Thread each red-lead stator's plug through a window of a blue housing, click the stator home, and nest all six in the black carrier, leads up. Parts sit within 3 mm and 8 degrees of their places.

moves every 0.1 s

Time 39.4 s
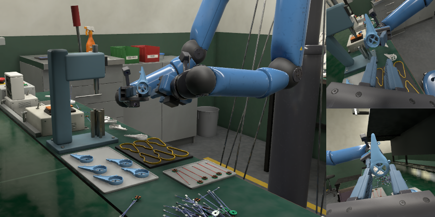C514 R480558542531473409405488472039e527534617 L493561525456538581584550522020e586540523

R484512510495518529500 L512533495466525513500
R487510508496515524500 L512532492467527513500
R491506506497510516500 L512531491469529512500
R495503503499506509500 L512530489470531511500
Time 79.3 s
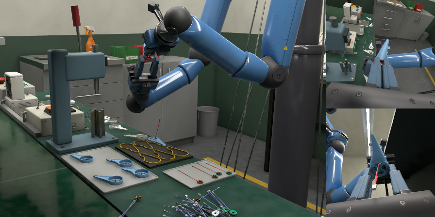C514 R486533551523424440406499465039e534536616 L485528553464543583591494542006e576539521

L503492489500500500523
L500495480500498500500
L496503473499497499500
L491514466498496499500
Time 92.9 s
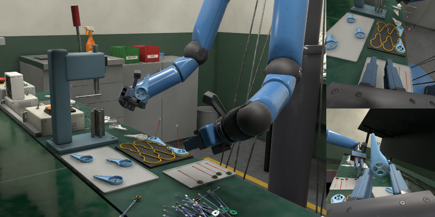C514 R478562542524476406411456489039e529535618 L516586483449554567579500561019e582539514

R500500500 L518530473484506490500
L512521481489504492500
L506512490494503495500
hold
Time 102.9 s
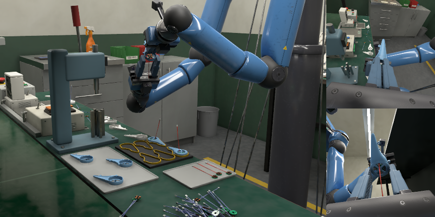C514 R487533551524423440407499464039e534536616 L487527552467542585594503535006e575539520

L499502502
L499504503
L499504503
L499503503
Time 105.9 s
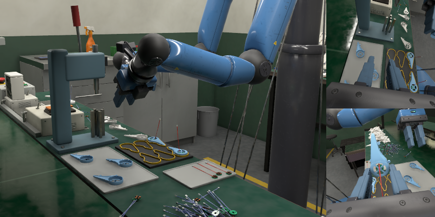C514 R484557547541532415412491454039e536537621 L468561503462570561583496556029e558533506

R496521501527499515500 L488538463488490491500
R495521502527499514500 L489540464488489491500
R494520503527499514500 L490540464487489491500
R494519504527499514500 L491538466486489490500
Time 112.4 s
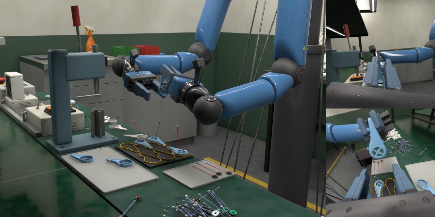C514 R493560536554524420417501444052e533536616 L499538529456466583581526553015e589540525

R508485493479501485500
R506488495484500489500
R504492497490500493500
R502496499495500496500
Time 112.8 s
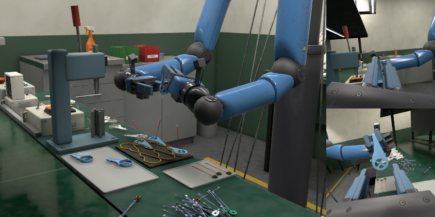C514 R495555534556498417417501444052e533536616 L500538529456466583581526553015e590540525

hold
hold
R502500497500500501500
R504500493
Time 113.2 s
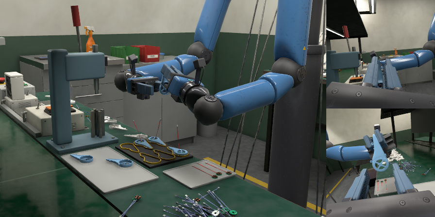C514 R496555534556497417417501444052e533536615 L500538529456466583581526553015e589540525

R506500490499500501500
R507500488498500501500
R506500490
R504500494
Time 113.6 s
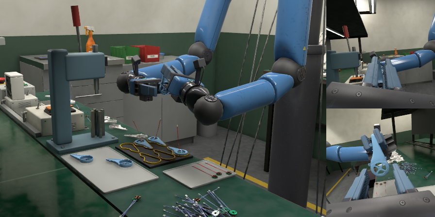C514 R498555529556496417417499444052e533536614 L500538529456466583581526553015e589540525

R502500498500500501500
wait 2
R500500500500500500460
R500500500500500500460
R500500500500500500460
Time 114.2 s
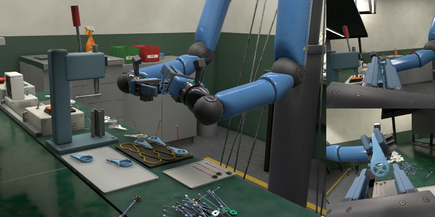C514 R498556529556497417417498444052e533536614 L500538529456466583581526553015e589540525

hold
R500499500500500500460
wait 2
R501500500
hold
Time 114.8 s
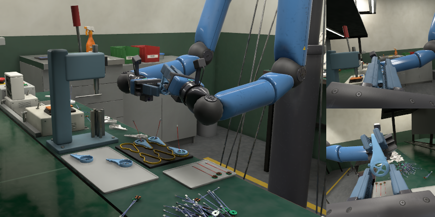C514 R498556529556497417417498444039e533536614 L500538529456466583581526553015e589540525

hold
L500500500500500501500
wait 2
L499499500500500500514
hold
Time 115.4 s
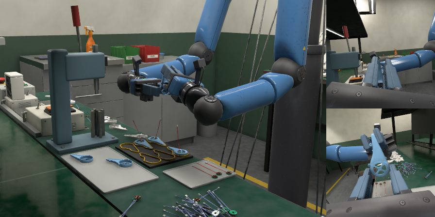C514 R498556529555497417417498445039e534536614 L500538529456466583581526553015e589540525

L500500501
hold
L501500500
L502499496
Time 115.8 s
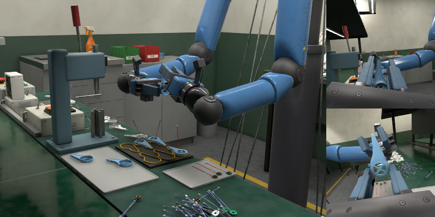C514 R499556529556497417417498444039e534536614 L500538529456466583581526553029e589540525

L505500492499500500490
L509506486496499498500
L513514481492498496500
L515526476487496493500
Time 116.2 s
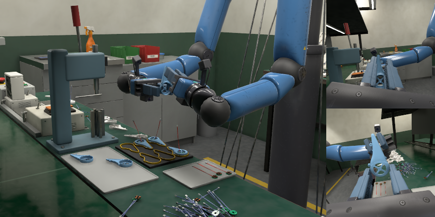C514 R499556529556497417417498444039e534536614 L503541523454473584581527553019e589540525

R499500501499501500500 L516537472482494489500
R494502504497503502500 L515543470479493486500
R489504508494506505500 L514545470478492484500
R479507514489511509500 L515545469478491482500
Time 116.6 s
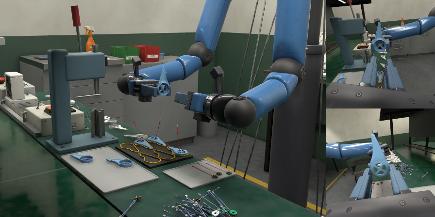C514 R496557530552495415414493449039e534536615 L510560510443508582580526554019e589540526

R471510520485515513500 L518545469479492481500
R468511523483517514500 L523544471482493480500
R469510522484517514500 L528542474484494480500
R477507516488513511500 L534539477487496481500
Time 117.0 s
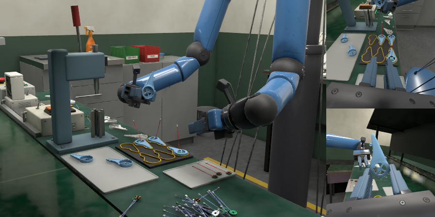C514 R483561540532481407410465476039e531536618 L520579497442546567580518557019e590540528

R485504510492508507500 L539536481490497481500
R493502505496504503500 L541531485492498482500
L540525490494499485500
L531518494496499489500
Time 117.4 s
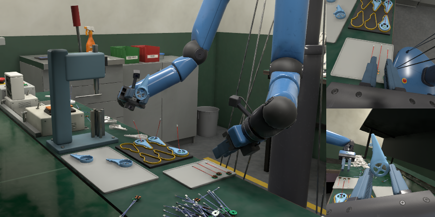C514 R478562543526476406410458486039e528535618 L538592490454567559581504558019e590540530

L520512497498500493500
L510506499499501496500
hold
hold
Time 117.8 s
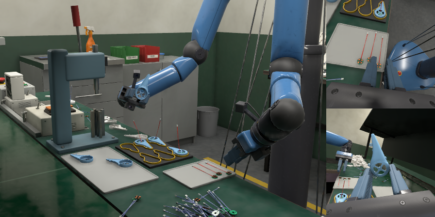C514 R479562543526476406410458486039e529535618 L543596489459571558581500558019e589540531

hold
hold
L499502501
L498505503
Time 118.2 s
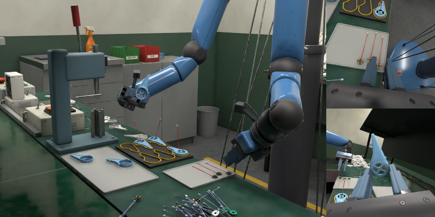C514 R479562543526476406410458486039e529535618 L543596490459571558581500558019e589540531

L497509504
L496512505500499500500
L497511504
L498509503
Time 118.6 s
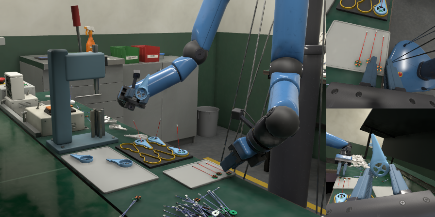C514 R479562543526476406410458486039e529535618 L541601492459571557581500559019e590540531

L499506501
L500503500
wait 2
L500500500500500500497
L500500500500500500496
hold
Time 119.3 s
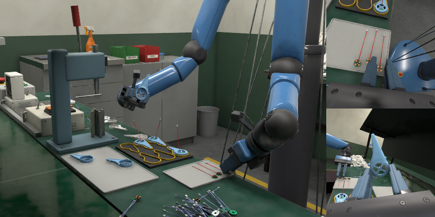C514 R479562543526476406410458486039e529535618 L541603492459571557581500559019e590540531

hold
hold
L500500500500500500497
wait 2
L500499500500500500496
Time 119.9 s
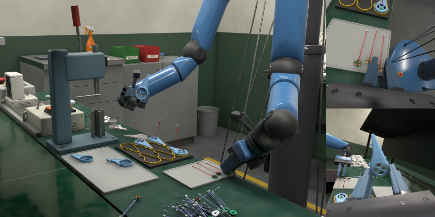C514 R479562543526476406410458486039e529535618 L541603492459571557581500559016e590540531

L501499500500500500509
L501500501
hold
hold
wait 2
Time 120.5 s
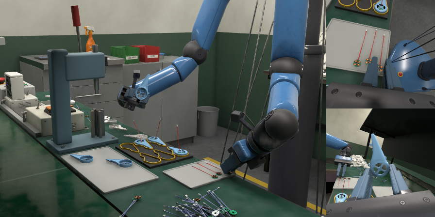C514 R479562543526476406410458486039e529535618 L541603492459571557581500559016e590540531

L499496500500500500490
L498492500
L492485503499501500500
L484477506498502500500
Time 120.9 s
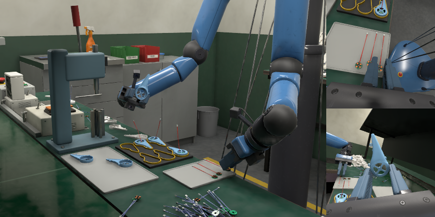C514 R479562543526476406410458486039e529535618 L540599492459571557581500558015e590539532

L475471510497503500500
L468468512497503501500
L464466513496503502500
L463466512495504502500
